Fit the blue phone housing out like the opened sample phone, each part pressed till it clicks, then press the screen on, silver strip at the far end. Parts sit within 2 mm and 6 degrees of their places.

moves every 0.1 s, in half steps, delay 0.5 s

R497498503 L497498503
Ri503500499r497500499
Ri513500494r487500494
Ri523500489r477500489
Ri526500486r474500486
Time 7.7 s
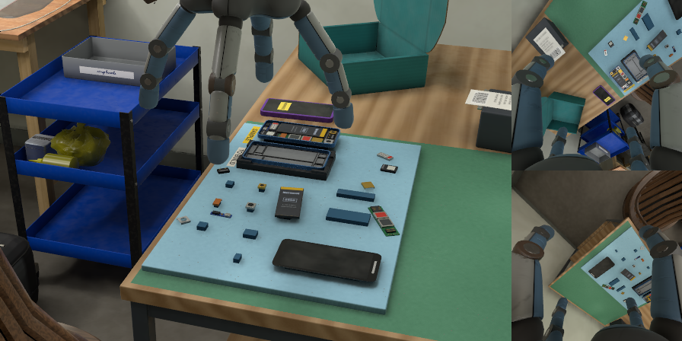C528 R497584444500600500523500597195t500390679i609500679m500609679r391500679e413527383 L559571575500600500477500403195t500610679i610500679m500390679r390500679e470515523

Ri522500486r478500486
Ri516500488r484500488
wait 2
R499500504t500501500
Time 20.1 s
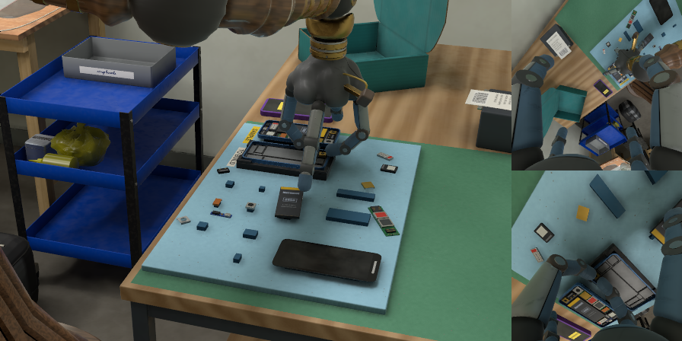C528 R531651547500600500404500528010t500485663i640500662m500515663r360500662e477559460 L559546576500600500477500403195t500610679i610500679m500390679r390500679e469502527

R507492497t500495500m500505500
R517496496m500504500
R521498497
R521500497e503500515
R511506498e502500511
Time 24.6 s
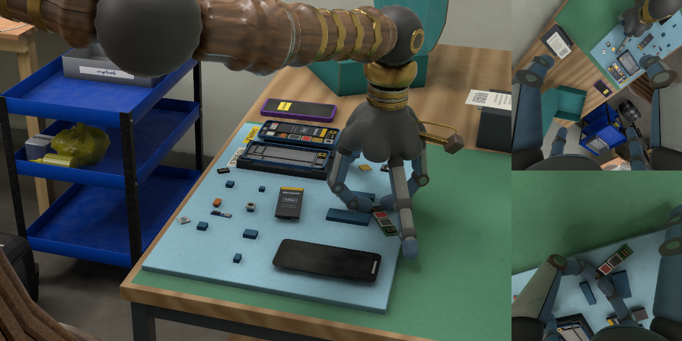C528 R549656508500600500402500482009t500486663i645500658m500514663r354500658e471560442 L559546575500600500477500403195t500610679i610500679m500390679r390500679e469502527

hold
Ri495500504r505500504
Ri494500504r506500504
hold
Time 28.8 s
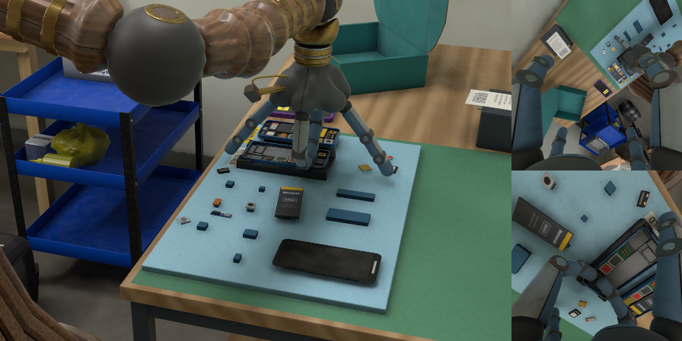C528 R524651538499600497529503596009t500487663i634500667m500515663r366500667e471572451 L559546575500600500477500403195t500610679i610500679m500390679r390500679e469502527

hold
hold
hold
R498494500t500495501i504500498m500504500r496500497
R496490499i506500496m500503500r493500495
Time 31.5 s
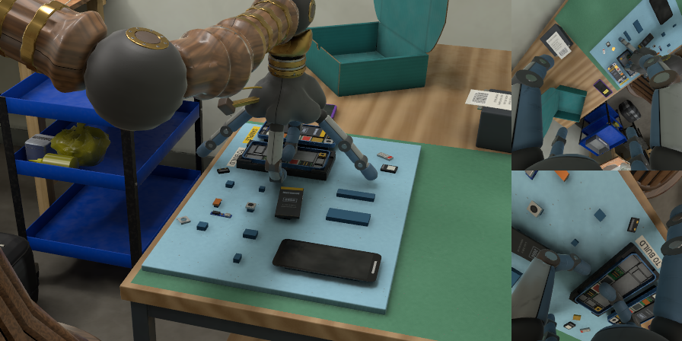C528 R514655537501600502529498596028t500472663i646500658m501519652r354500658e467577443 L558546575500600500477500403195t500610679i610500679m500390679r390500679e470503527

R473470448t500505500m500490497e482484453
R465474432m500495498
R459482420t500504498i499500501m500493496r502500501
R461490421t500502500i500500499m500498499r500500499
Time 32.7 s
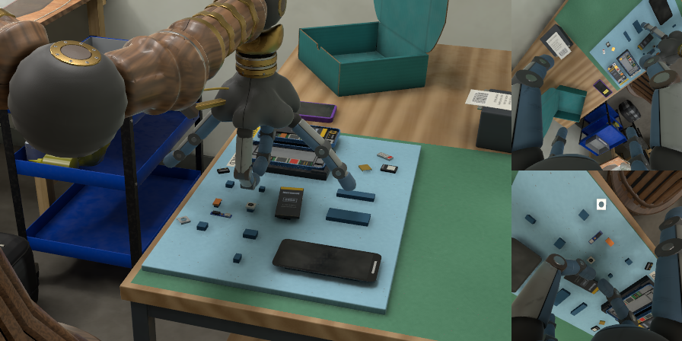C528 R501645509501600500529499596007t500487660i639500664m500513659r357500659e452571416 L559546575500600500477500403195t500610679i610500679m500390679r390500679e469502527

hold
Ri502500498
R498500501
hold
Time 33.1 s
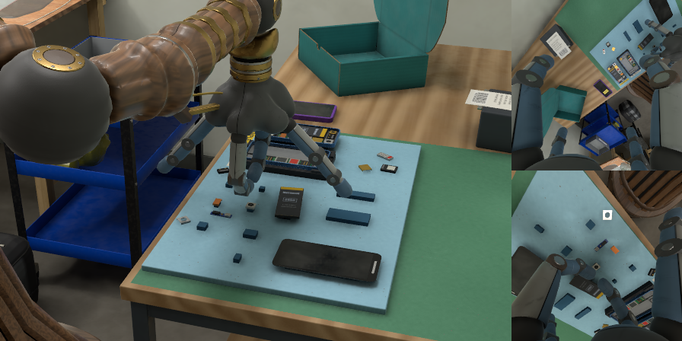C528 R499645507500600500529500596013t500484663i643500661m500516663r354500658e451572415 L559546575500600500477500403195t500610679i610500679m500390679r390500679e469502527

hold
R498512501
R498528501
R500532502
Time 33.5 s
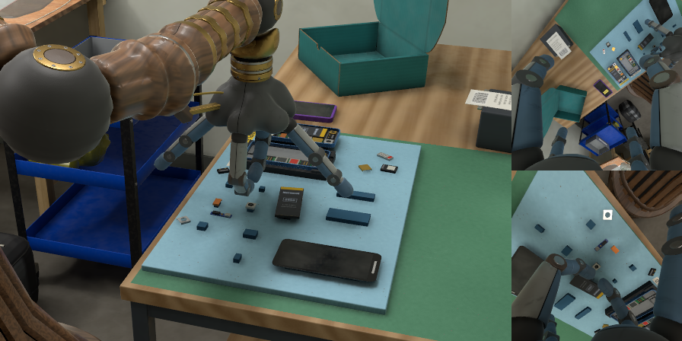C528 R499645507500600500529500596013t500483663i646500658m500516663r354500657e451571415 L559546575500600500477500403195t500610679i610500679m500390679r390500679e469502527

R500530502
R498524501
R498514501t500503500m500497500
R500504502t500505500m500495500
Rt500505500m500495500
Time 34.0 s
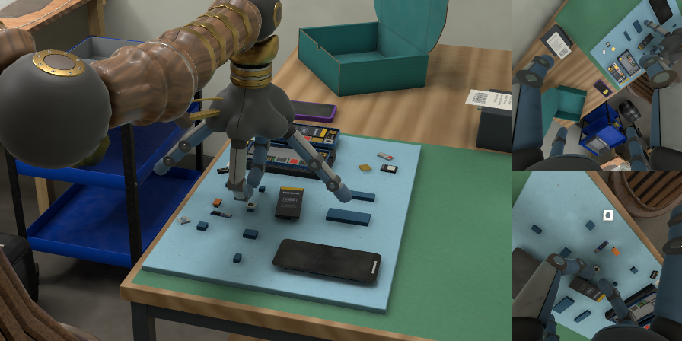C528 R499649507500600500529500596014t500483663i646500657m500516663r354500657e450574415 L559546575500600500477500403195t500610679i610500679m500390679r390500679e469502527

Rt500505500m500495500
R498500501t500501499i499500501m500498498r501500501
Ri497500502r502500502
Ri496500503r503500502
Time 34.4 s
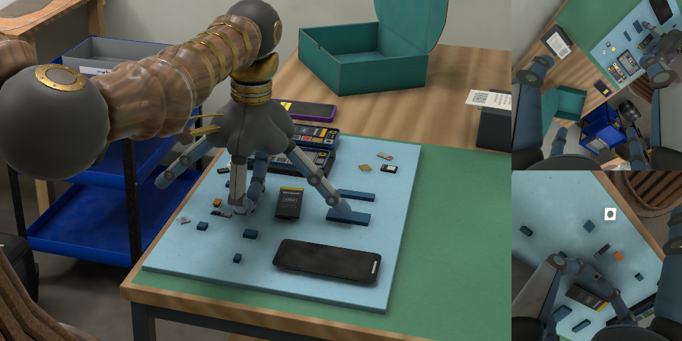C528 R499654507500600500529500596011t500485663i646500657m500516663r354500657e450577416 L559546575500600500477500403195t500610679i610500679m500390679r390500679e469502527

Ri496500503
hold
Ri498500502r502500502
hold
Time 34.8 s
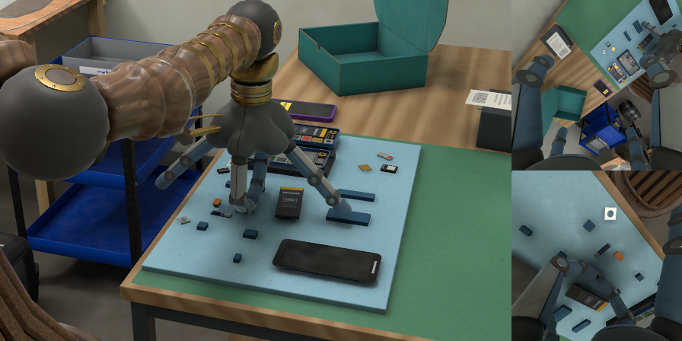C528 R499654507500600500529500596007t500487664i646500658m500514664r354500658e450577415 L559546575500600500477500403195t500610679i610500679m500390679r390500679e469502527

R498498501
R498492501
R501484504
R511478515e518484512
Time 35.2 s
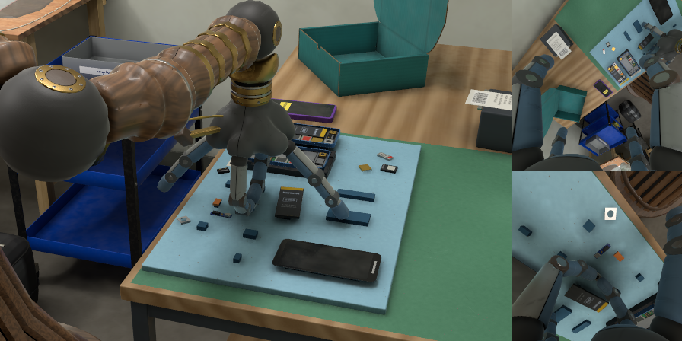C528 R499654507500600500529500596007t500487663i642500661m500514663r357500660e450577415 L559546575500600500477500403195t500610679i610500679m500390679r390500679e469502527

R524474530
R541476551
R559482565
R570488578e558488586
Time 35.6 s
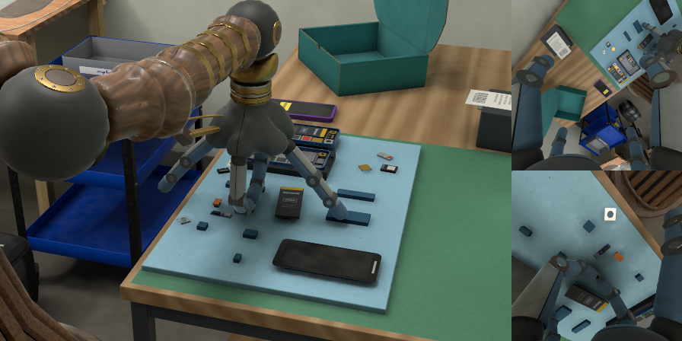C528 R499653507500600500529500596007t500487663i640500662m500514663r359500662e450576415 L559546575500600500477500403195t500610679i610500679m500390679r390500679e469502527

R574494585e556486593
R566500575
R551506561
R537506544
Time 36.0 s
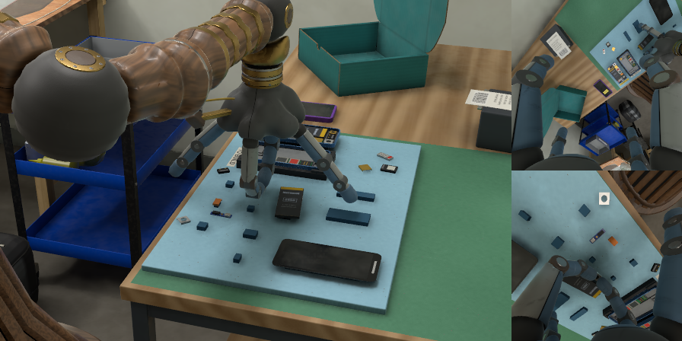C528 R505649513500600500529500596007t500487663i640500662m500514663r359500662e456573421 L558546575500600500477500403195t500610679i610500679m500390679r390500679e469503527

R524504528
R513502515
R504500507
hold
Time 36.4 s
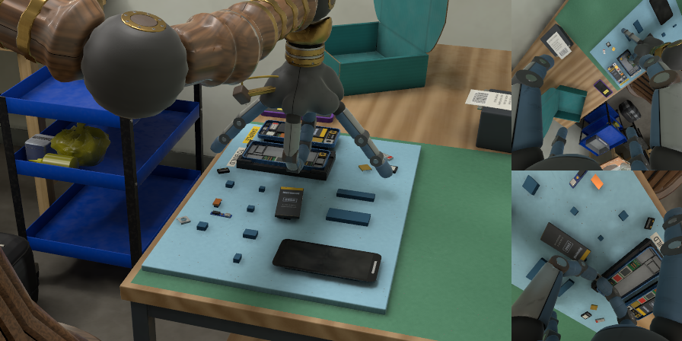C528 R523648531499600499529501596007t500487663i640500662m500514663r359500662e470571445 L559546576500600500477500403195t500610679i610500679m500390679r390500679e469502527

hold
hold
hold
hold
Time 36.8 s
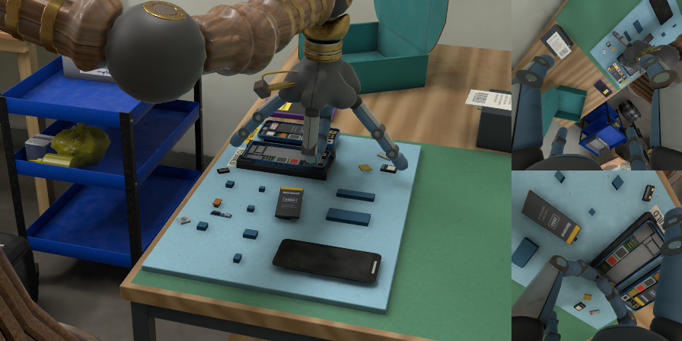C528 R528649537499600500529501596007t500487663i640500662m500514663r359500662e471571450 L559546576500600500477500403195t500610679i610500679m500390679r390500679e469502527

R498506500500498502500
R498512500
R498512501
R498508501m500499499
Rm500499500
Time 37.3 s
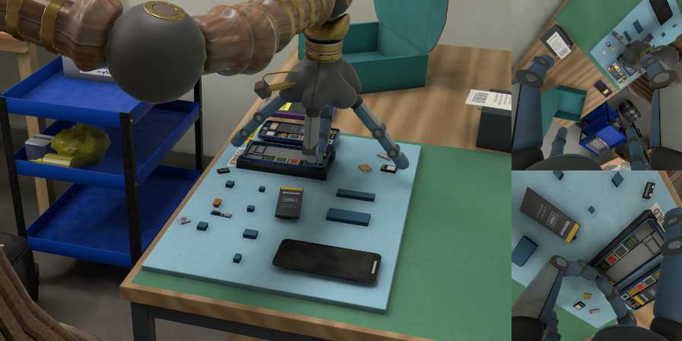C528 R528649537500600500529500596007t500487663i640500662m500514663r359500662e471571450 L559546576500600500477500403195t500610679i610500679m500390679r390500679e469502527

Rt500499500m500501500
Rt500498500
Rt500497501m500502500
Rt500496501m500503500
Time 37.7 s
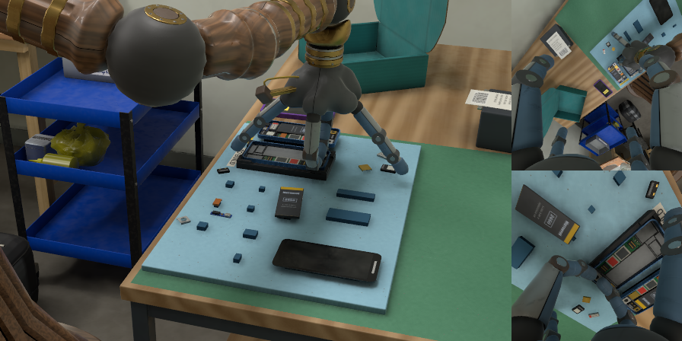C528 R528651537499600500528501596007t500487663i640500662m500514663r359500662e471573451 L559546576500600500477500403195t500610679i610500679m500390679r390500679e469502527

hold
Rt500497501
hold
Rt500498500
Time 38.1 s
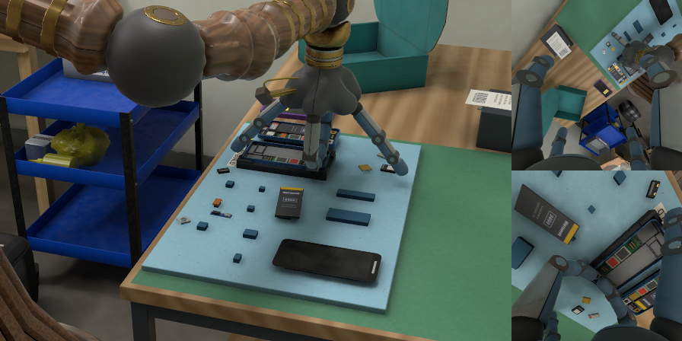C528 R528651537499600500528501596009t500486663i640500662m500515663r359500662e471573451 L559546575500600500477500403195t500610679i610500679m500390679r390500679e469502527

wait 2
Rt500499501
Rt500496501i501500499m500503500r499500499
R498494500i503500498r497500498
R499490498i504500497r496500497
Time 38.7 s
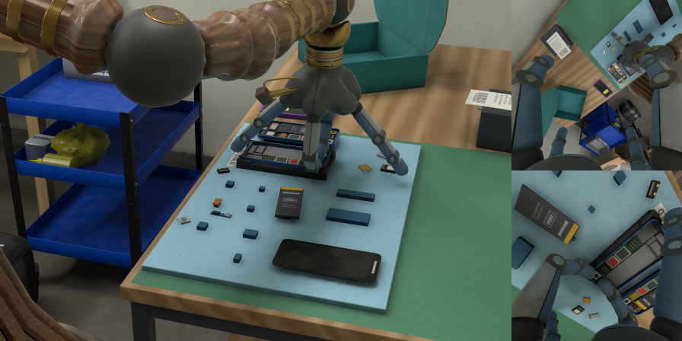C528 R528651537499600500528501596016t500482663i640500662m500517663r359500662e471573451 L559546576500600500477500403195t500610679i610500679m500390679r390500679e469502527

R497492493t500494500i504500497m500507500r497500497e501492496
R493496486t500490499i502500498m500512500r498500498
R490498475t500489499m500513500
R489500469500500498500i501500499
R490498473i503500497
R492500482
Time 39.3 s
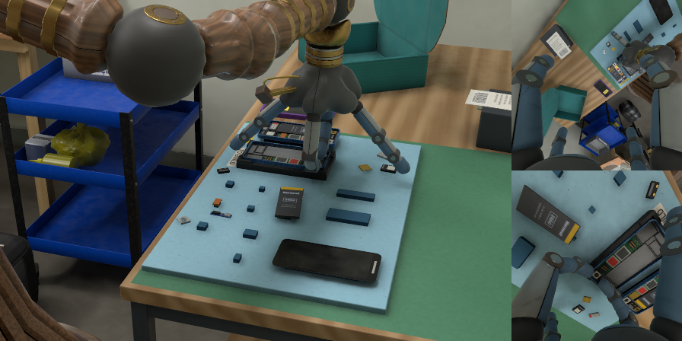C528 R528650537499600500528501596022t500478664i644500659m500520663r356500660e471571450 L559546576500600500477500403195t500610679i610500679m500390679r390500679e469502527

R496506491
R499512498t500498502i504500496m500503503
R500518502t500496506m500505505
R499524504t500498503m500504504
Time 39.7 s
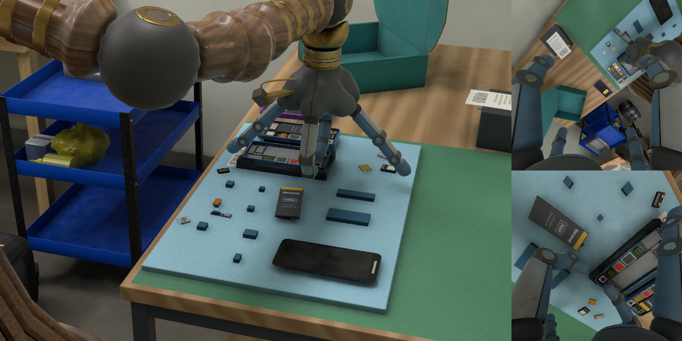C528 R526650531500600500528500596046t500467663i643500660m500532663r355500658e469572444 L559546575500600500477500403195t500610679i610500679m500390679r390500679e469502527

R497532503t500498504m500509509
R497538503t500499502m500512512e501512513
Rm500516515
Rt500499501m500520517
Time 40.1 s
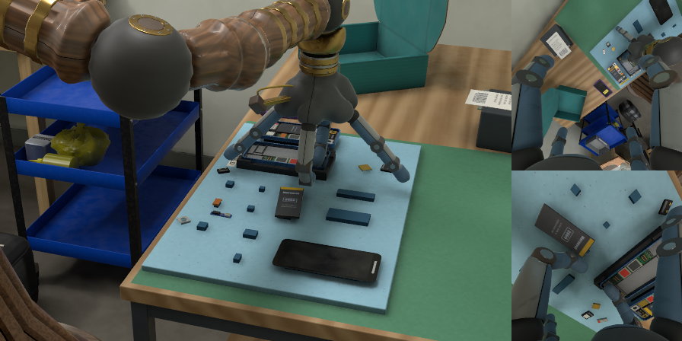C528 R526652530500600500528500596048t500466664i643500660m500533663r355500658e468573443 L559546575500600500477500403195t500610679i610500679m500390679r390500679e469502527

R495532495t500499501m500524519
Rt500499501m500528520
Rm500529520
Rt500499501m500530520
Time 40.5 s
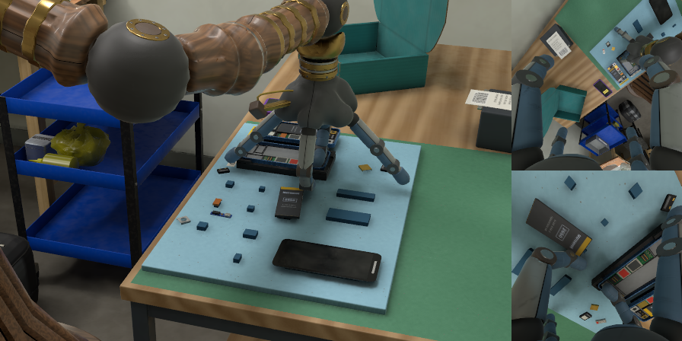C528 R526653531501600502528497596044t500463669i643500660m500526658r355500658e468574443 L558546576500600500477500403195t500610679i610500679m500390679r390500679e470503527

Rt500500499m500531519
R494528501t500499501m500532519
R494506501t500501499m500533518
R489486504493498503500t500505497i503500498m500503506
